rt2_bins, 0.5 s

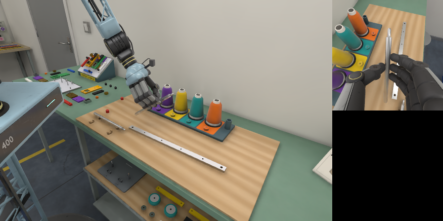R 511 311 160, 54 -28 -79, -45 -89 0, 8, tips 0 -17 174, 30 14 178, 0 14 178, -30 14 177. Base. Camera 531 -416 526, 3 87 -49, 100 -3 2

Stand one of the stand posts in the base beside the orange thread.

0 213 126 163 101 75 152 255 128 128 128 128 128 128 128 128 128 128 128 128 128 128 128
